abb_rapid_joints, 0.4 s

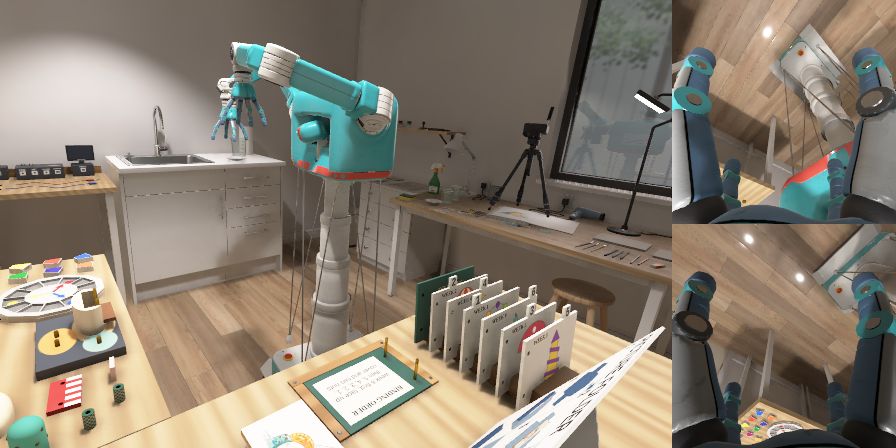R joints 6 131 -15 124 -56 64 110, 295 -454 352, 0 0 -100, 0 100 0, 126, tips 0 -73 123, 72 0 123, 0 72 123, -72 0 123. L joints 107 18 -64 87 -74 99 3, 348 -59 432, 0 0 -100, 0 -100 0, 126, tips 0 73 123, 73 0 123, 0 -73 123, -73 0 123. Torso joints 558. Base. Camera 732 1229 477, -49 -82 -29, -86 50 5
T_ROB_R: MoveAbsJ [6.4,131.3,-14.8,124.0,-56.5,63.6,110.0], vmax, fine, tool0;
T_ROB_R: g_MoveTo 126.1;
T_ROB_R: Set_thumb [0.0,-72.6,123.2];
T_ROB_R: Set_index [72.4,0.0,123.3];
T_ROB_R: Set_middle [0.0,72.4,123.3];
T_ROB_R: Set_ring [-72.4,0.0,123.3];
T_ROB_L: MoveAbsJ [106.7,18.2,-63.7,86.5,-74.3,99.3,3.0], vmax, fine, tool0;
T_ROB_L: g_MoveTo 126.1;
T_ROB_L: Set_thumb [0.0,72.7,123.1];
T_ROB_L: Set_index [72.8,0.0,123.1];
T_ROB_L: Set_middle [0.0,-72.8,123.1];
T_ROB_L: Set_ring [-72.8,0.0,123.1];
Set_torso [557.9];
Set_base [0.0,0.0,0.0];

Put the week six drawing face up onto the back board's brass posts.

T_ROB_R: MoveAbsJ [5.6,131.2,-13.7,123.8,-56.5,63.8,110.4], vmax, fine, tool0;
T_ROB_L: MoveAbsJ [106.5,18.5,-63.8,86.7,-74.3,99.2,3.4], vmax, fine, tool0;
Set_base [78.9,1.6,13.0];
